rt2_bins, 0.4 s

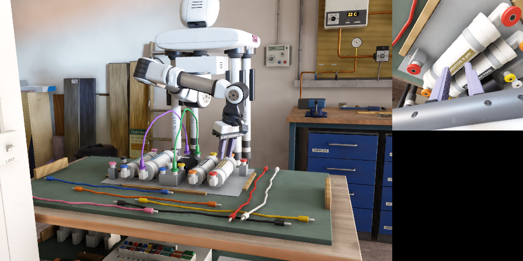R 606 224 115, -13 -22 -97, 81 -58 2, 26. Base. Camera 1785 527 429, -93 -32 -18, -32 95 -2

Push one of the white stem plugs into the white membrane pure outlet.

0 172 164 124 156 104 80 194 128 128 128
